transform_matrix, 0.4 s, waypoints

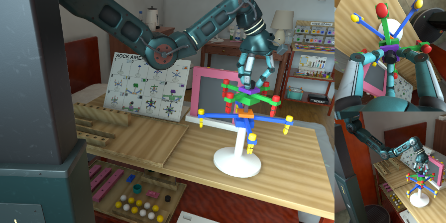R 254 -544 1090, 0 0 -100, 0 100 0, 35, tips 0 -26 153, 22 13 153, -22 13 153. Base. Camera -529 -294 1340, 91 1 -42, 3 -100 3
matrix: -1.000 0.002 0.001 0.254 0.002 1.000 -0.002 -0.544 -0.001 -0.002 -1.000 1.090; gripper: 0.035; thumb: 0.000 -0.026 0.153; index: 0.022 0.013 0.153; middle: -0.022 0.013 0.153
base: 0.000 0.000 0.000

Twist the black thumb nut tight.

matrix: -0.931 0.365 -0.004 0.254 0.365 0.931 0.005 -0.543 0.005 0.003 -1.000 1.090; gripper: 0.013; thumb: 0.000 -0.020 0.152; index: 0.016 0.009 0.151; middle: -0.017 0.009 0.152
